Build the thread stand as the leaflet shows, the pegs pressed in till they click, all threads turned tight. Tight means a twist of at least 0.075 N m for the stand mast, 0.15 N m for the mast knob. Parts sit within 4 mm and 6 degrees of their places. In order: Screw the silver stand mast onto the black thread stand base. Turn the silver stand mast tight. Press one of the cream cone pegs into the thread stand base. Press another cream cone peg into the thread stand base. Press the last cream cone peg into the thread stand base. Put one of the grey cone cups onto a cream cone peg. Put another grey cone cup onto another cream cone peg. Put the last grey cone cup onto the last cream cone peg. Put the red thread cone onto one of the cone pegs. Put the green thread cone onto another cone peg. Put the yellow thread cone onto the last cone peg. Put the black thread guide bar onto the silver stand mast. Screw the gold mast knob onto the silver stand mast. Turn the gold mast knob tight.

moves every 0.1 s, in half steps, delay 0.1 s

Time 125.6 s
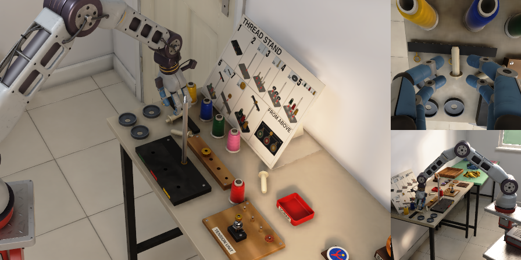C542 R491825645513599509557500418034t518475647i518525647m482525647r482475647e431703586

R505542504
R505534504t500502500i500498500m500498500r500502500
R504522501t500505500i500494500m500495500r500505500
R502514501t500508500i500491500m500491500r500508500
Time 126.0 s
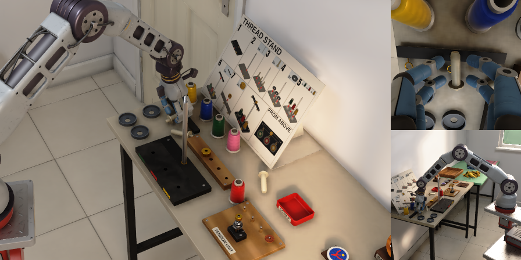C542 R493833646513599509557500418030t518477647i518523647m482523647r482477647e434709588

Rt500510500i500489500m500489500r500510500
Rt500510500i500494500m500493500r500510500
Rt500505500i500494500m500495500r500505500
Rt500501499i500497499m500498499r500501499
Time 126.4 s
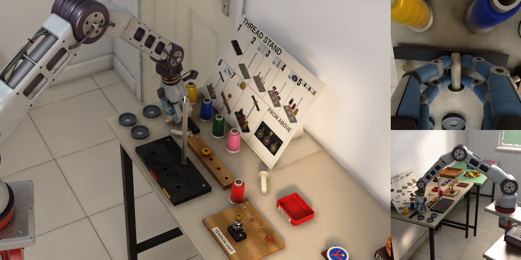C542 R493834646513599509557500418013t518487647i518516647m482515647r482486647e435710589

Rt500511494i500480491m500481491r500516492
Rt500523488i500466480m500467481r500532482
Rt500530482i500458471m500459472r500541473
Ri500460473m500460474
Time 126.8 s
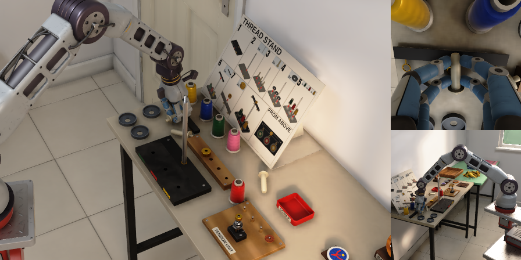C542 R493834646513599509557500418009t518487646i518513646m482512646r482487646e435710589

R500496500
R496480499t500528483i500460473r500539474
R494462494
R490448480510496501500
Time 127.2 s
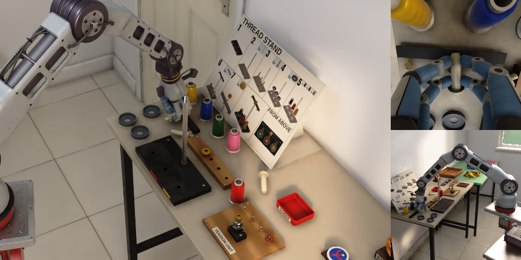C542 R492830645513599509557500418009t518488645i518513646m482512646r482487645e433707587

R486444466520490503500
R484454454527488503500
R485470452531486502500
R487480453530486498500
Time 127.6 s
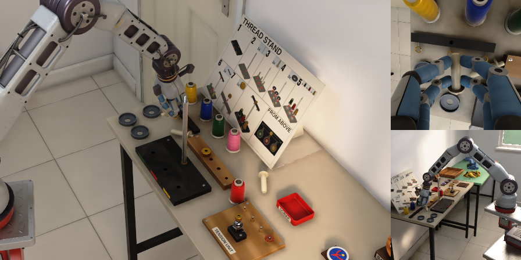C542 R488820637510595528563516424009t518488645i518513646m482512646r482487645e431694575

R488486456527488495500
R488490460523490495500
R489490464523492493500
R490492467522492491500
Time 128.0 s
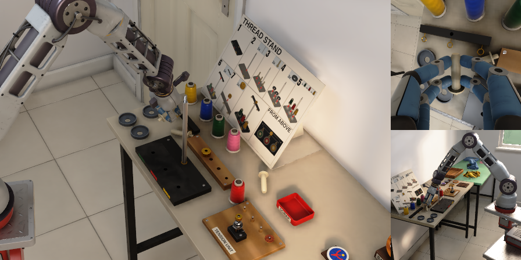C542 R486817629511588546569527433009t518488645i518513646m482512646r482487645e431688566

R490494463523492489500
R488492462524492487500
R487492457526492481500
R487494451529492476500
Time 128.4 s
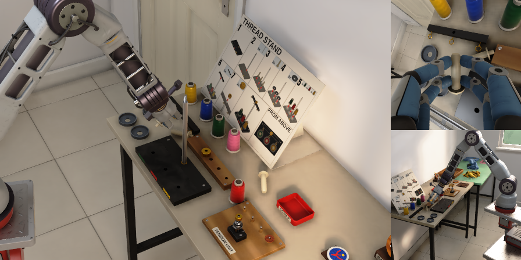C542 R483816621516577562576530442009t518488645i518513646m482512646r482487645e432685558

R491494442533492471500
R491496429538494462500
R491498416546494452500
R497502406549496443500
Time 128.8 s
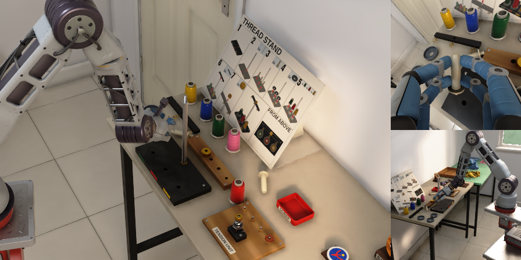C542 R481814606530550581586523454009t518488645i518513646m482512646r482487645e443690548

R504506402552500442500
R508512410548502447500
R510522423542504453500
R506532447529502466500
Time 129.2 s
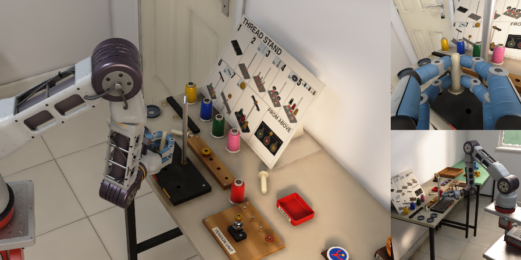C542 R483814589542510590590505457009t518488645i518513646m482512646r482487645e461709535

R503542472517500482500
R502536488509500493500
R501522498
R499510502
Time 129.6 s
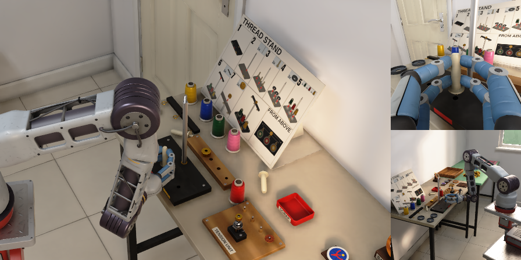C542 R484821583544494590590499456009t518488645i518513646m482512646r482487645e472731527

hold
R500500500
hold
R500500500
R501506504
R501512509
